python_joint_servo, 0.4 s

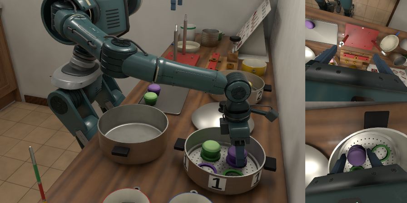R joints 81 37 -92 50 -91 70 2, 630 -348 31, 16 3 -99, 19 -98 0, 62. L joints -8 115 38 130 -53 94 -128, 282 281 298, 0 0 -100, 0 100 0, 110. Torso joints 380. Base. Camera 601 -1021 552, -27 83 -49, 95 32 0
right.servo_j([1.407, 0.651, -1.606, 0.876, -1.596, 1.220, 0.042])
right.gripper.move(0.062)
left.servo_j([-0.142, 1.999, 0.669, 2.273, -0.921, 1.647, -2.237])
left.gripper.move(0.110)
torso.move(0.380)
base.move(0.000, 0.000, 0.000)

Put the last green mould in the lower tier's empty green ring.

right.servo_j([1.485, 0.673, -1.655, 0.921, -1.555, 1.257, 0.062])
left.servo_j([-0.139, 2.002, 0.672, 2.267, -0.914, 1.651, -2.239])
torso.move(0.378)
